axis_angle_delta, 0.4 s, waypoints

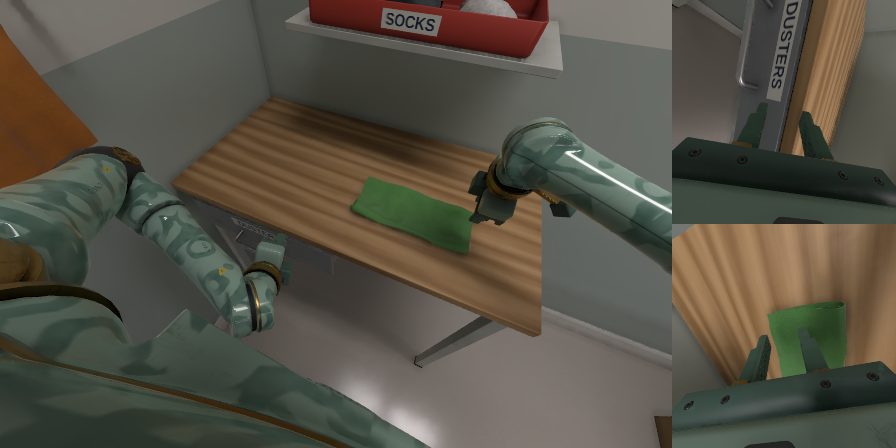R 592 -92 883, 34 0 -94, -94 0 -34, 36. L 365 276 798, 75 35 -56, 60 1 80, 42. Base. Head 26 54. Camera 157 32 1301, 52 25 -81, 44 -90 0

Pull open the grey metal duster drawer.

right position: 0.0 0.0 0.0
left position: -3.0 7.6 -7.3; rotation: 0.03 -1.00 0.04 14.3
base: 0.0 0.0 0.0
